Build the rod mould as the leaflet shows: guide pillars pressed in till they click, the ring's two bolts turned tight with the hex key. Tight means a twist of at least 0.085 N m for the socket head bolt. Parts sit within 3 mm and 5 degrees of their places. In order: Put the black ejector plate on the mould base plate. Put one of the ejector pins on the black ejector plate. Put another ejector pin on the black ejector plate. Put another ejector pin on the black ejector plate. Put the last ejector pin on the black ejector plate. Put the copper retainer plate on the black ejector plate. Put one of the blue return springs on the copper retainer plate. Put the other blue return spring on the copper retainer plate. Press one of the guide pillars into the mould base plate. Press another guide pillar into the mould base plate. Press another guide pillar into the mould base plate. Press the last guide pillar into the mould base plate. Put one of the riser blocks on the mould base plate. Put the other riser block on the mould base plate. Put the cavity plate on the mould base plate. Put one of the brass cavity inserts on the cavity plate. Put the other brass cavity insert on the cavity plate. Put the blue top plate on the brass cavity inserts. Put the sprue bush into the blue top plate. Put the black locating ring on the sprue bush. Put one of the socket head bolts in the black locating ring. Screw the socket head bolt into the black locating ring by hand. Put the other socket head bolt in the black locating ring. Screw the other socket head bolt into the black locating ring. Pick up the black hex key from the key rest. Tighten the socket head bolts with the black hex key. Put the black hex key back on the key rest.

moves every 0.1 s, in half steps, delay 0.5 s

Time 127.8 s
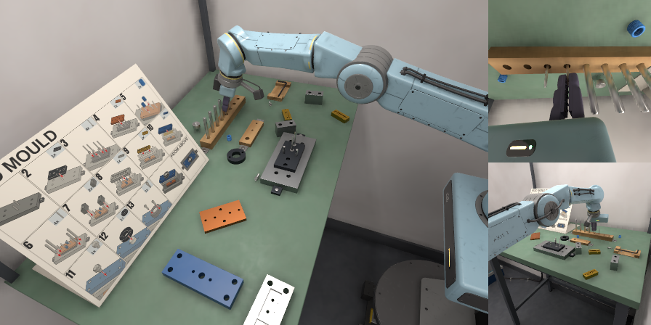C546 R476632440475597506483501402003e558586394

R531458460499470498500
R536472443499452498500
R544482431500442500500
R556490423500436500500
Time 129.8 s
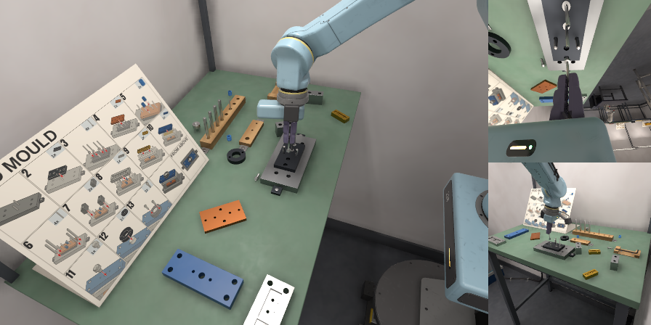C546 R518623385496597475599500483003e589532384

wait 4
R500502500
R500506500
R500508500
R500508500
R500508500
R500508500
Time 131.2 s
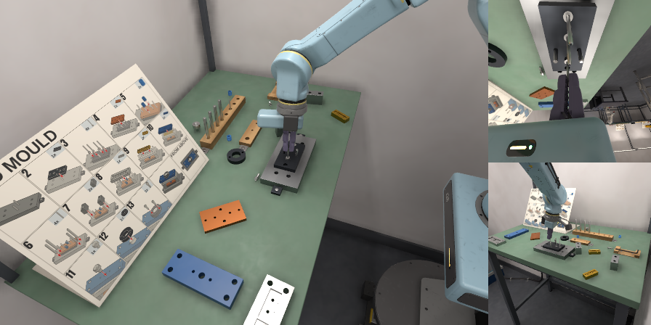C546 R518629385495597475599500483003e587534385

hold
R500500500
hold
hold
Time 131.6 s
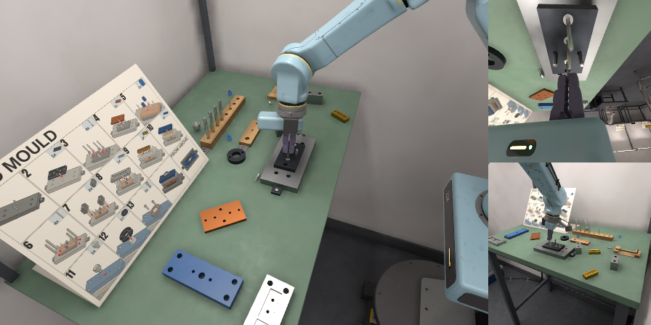C546 R518630385495597475599500483003e587535385

hold
R500500500500500500510
R500500500500500500507
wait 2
R500492500
R500468500
R493450514502510499500
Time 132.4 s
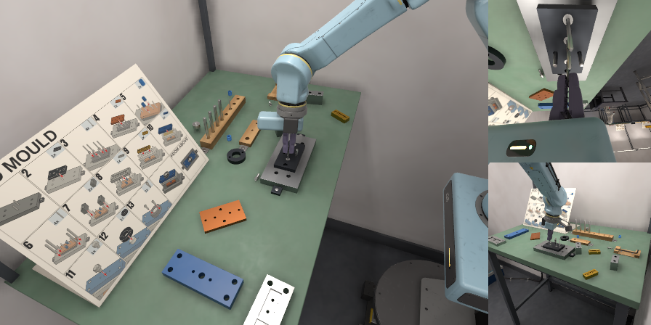C546 R518630385495597475599500483007e587535385

R473450549505532496500
R453464577506554493500
R443482589508568492500
R443494589508574494500
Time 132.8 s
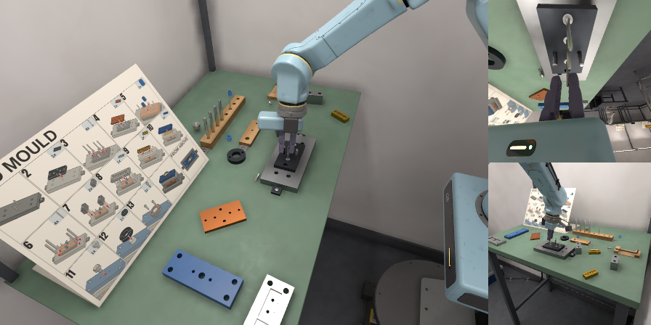C546 R518629385495597475599500483013e587534385

R444500586509576496500
R447502584508578499500
R447500582505580502500
R447502582504578505500
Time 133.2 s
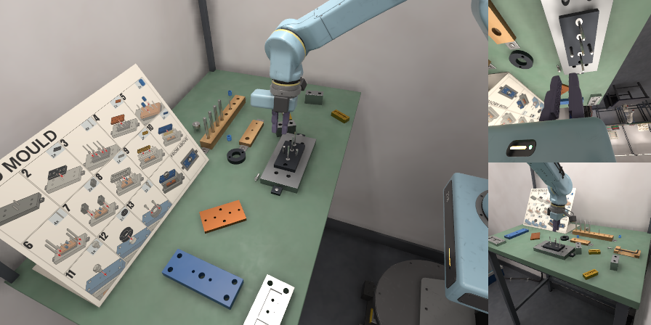C546 R513619395493598479592499461013e586534384

R446504585503578507500
R447506578501572508500
R455512568501558508500
R460516559501550508500
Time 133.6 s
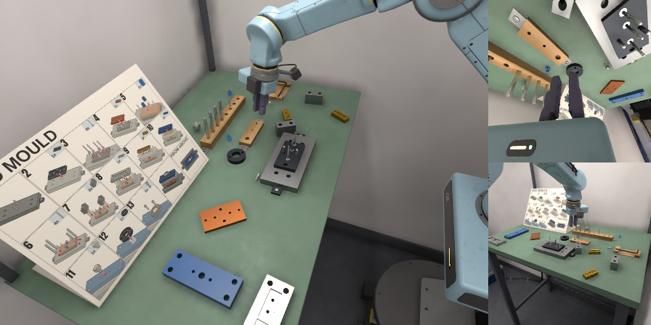C546 R501618414487599491555500417013e577543385

R464518553501544506500
R467538545499538507500
R470562537499532507500
R479560522500518504500
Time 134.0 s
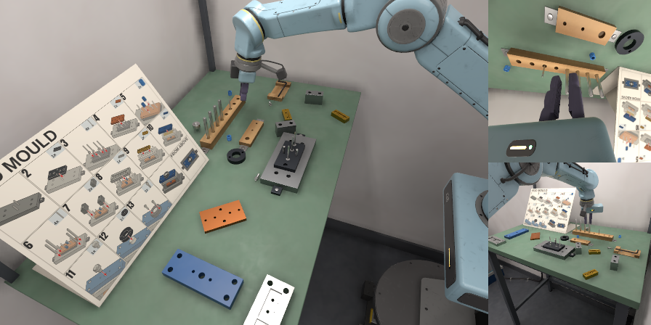C546 R489618432481598502500503400013e567557388

R489544509501506502500
R497522503
R502508504500500500487
hold
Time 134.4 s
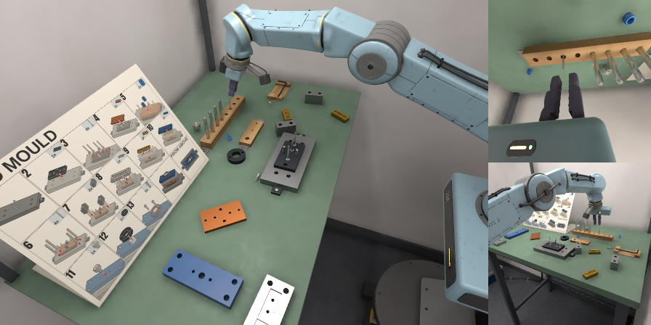C546 R481624443478597510466502406013e560576393

hold
hold
hold
hold
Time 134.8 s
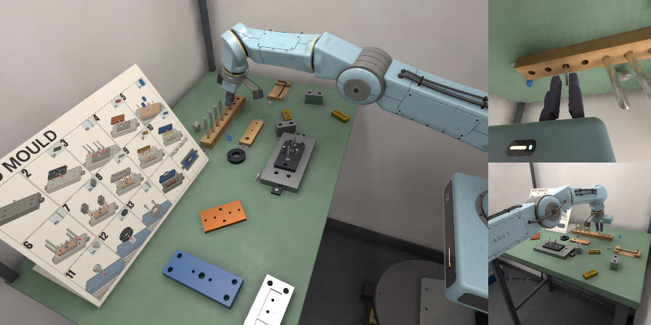C546 R478633446477597512458501409013e558587395

R500486500
R499468498500502500500
R506450489500508500500
R512442477500514500500
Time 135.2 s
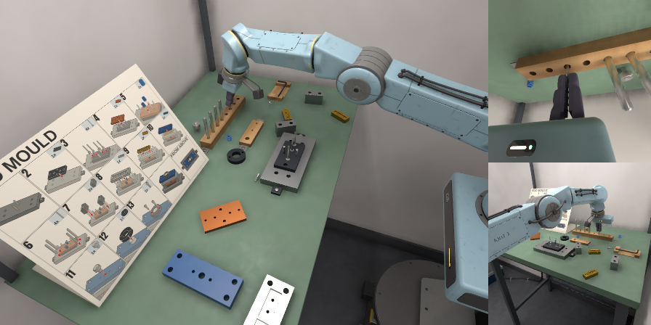C546 R479633447477597512458501409003e558587396

R519454468500520500500
R521480463500524500500
R524492459500526500500
R524490459500526500500
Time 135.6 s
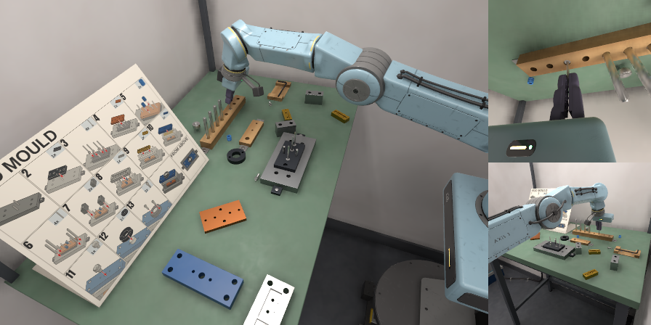C546 R479630447477597512458501409003e558588396

R528492450499532498500
R540496432499548498500
R548496416500560500500
R548498416500562500500
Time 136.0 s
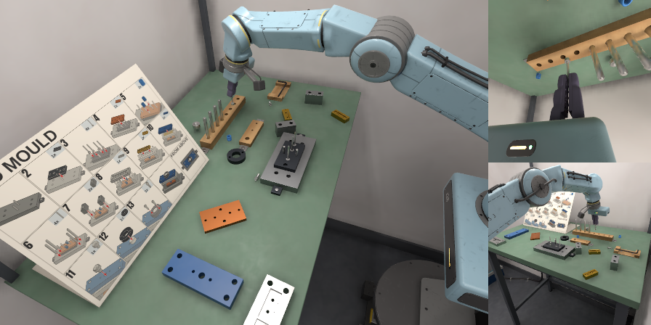C546 R482622441478596515445501417003e561568388

R549500417499564498500
R548502416499566498500
R547502414499564498500
R548502411499564498500
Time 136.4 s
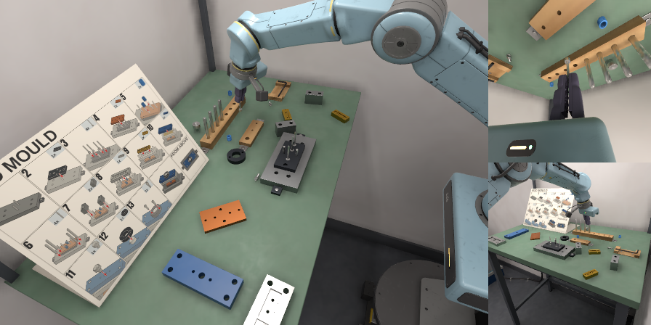C546 R489620429483596520424500435003e564552375

R550504410499562498500
R551508408500558500500
R545516419500550500500
R532524438499536498500
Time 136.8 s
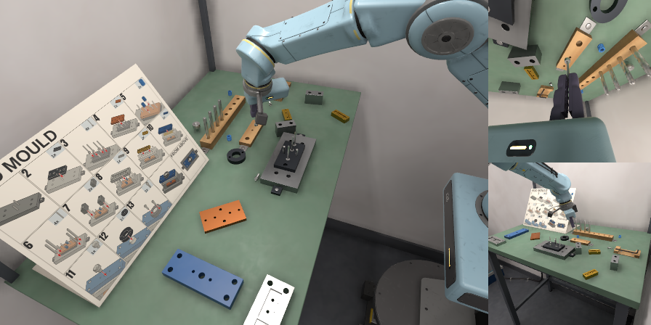C546 R500620410493596526402499479003e567542355

R519526463499520498500
R509520485
R502510495
R497504499
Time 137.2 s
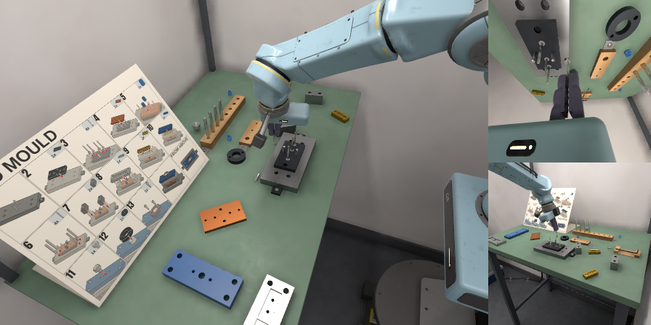C546 R511621390505597525403498525003e570537337

R498502501500500500500
hold
hold
hold
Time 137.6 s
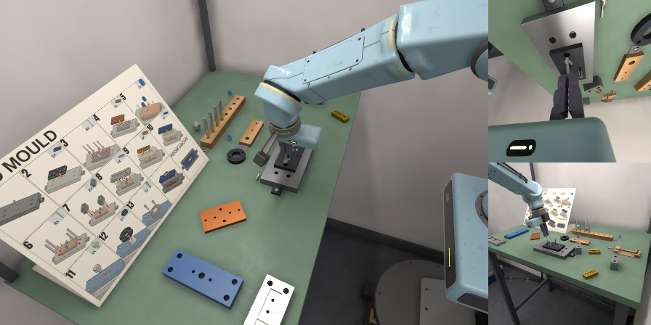C546 R516626381510597524409499542003e571537330

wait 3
R499504498
R499508498
R500508500
R500508500
R500508500
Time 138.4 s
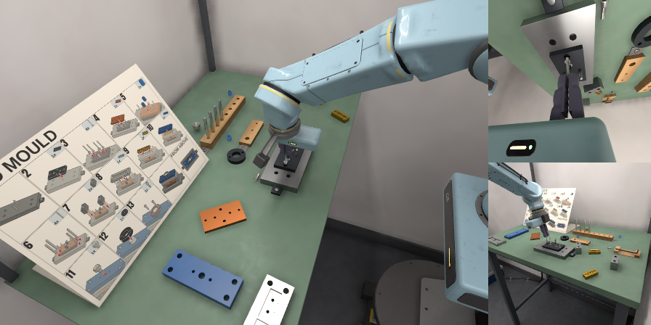C546 R516627381510597524409499542003e570538330

R500508500
R500506500
R500506500
hold
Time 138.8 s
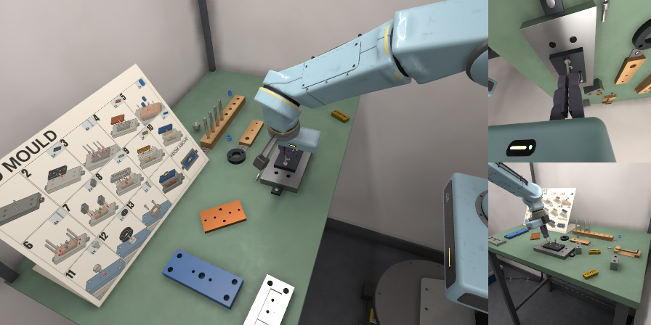C546 R516628381510597524409499542003e570538330

hold
R500500500
hold
hold
hold
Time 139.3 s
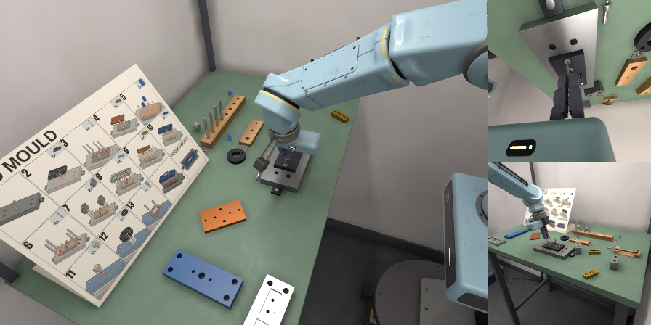C546 R516629381510597524409499542003e569539330

R500500500500500500510
R500500500500500500507
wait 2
R500494500
R498472501
R487452495498504501540
R458450475495518509540
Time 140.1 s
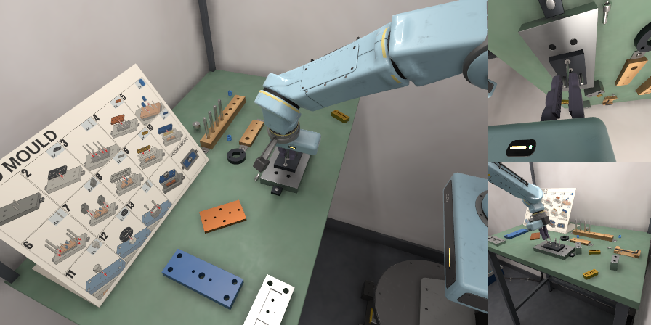C546 R516629381510597524409499542013e569539330

R427462453492532517540
R408480440487542521540
R400496437483550525528
R398512438479556527500
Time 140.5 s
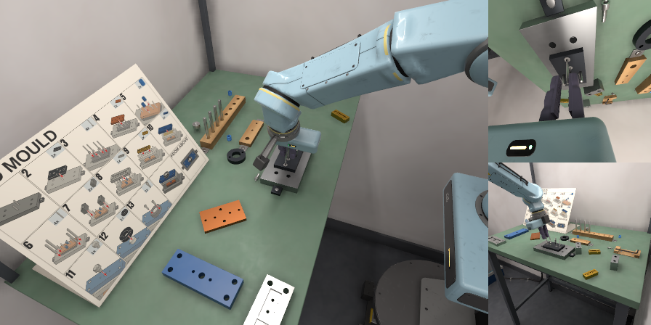C546 R516627381510597524409499542013e570538330

R402528441476556526500
R414554448477552521500
R432572460479546516500
R457574477483534512500
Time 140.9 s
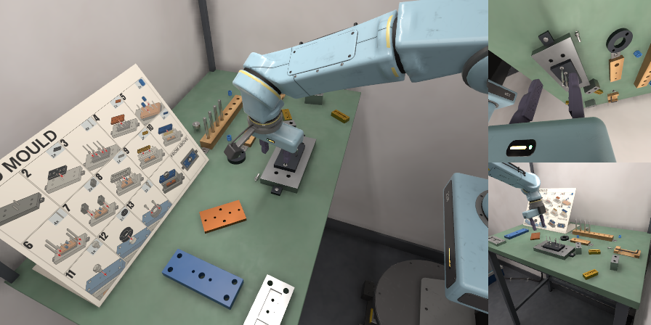C546 R502618372504599516421493561051e568541328

R481560491491520508500
R495536498495508504500
R499518498
hold
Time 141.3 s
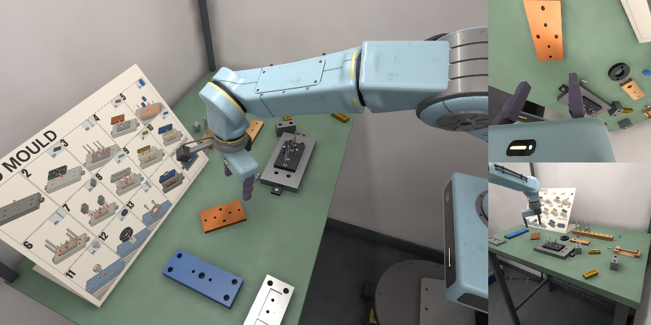C546 R481624359489599501454494589065e559553327

hold
hold
hold
hold
